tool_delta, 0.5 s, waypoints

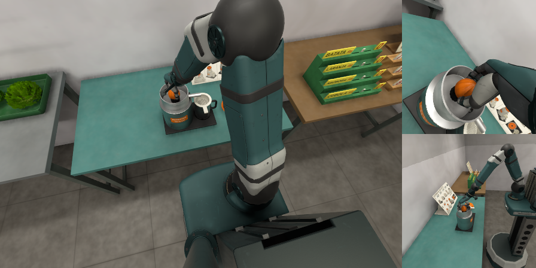R -126 620 531, 1 100 0, -50 0 87, 45, tips 14 17 124, 21 78 125, 5 77 125. Base. Head -14 63. Camera 848, 0 89 46, 100 0 0

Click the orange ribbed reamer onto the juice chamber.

R501500513501501501486t504535489i499477495m501488497 B500500501
